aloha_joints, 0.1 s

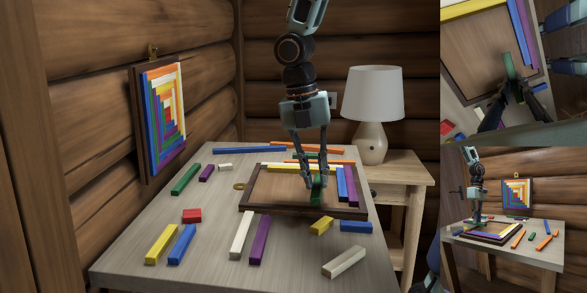R joints -13 40 -14 123 20 29 76, 374 4 75, -17 1 -98, -98 6 17, 19. Torso joints 442. Base. Camera 375 802 403, 24 -92 -30, -97 -24 -5
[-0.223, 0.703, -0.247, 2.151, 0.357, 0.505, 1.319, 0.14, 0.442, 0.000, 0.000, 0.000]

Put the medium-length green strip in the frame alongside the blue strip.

[-0.126, 0.723, -0.273, 2.136, 0.307, 0.551, 1.220, 0.10, 0.442, 0.000, 0.000, 0.000]
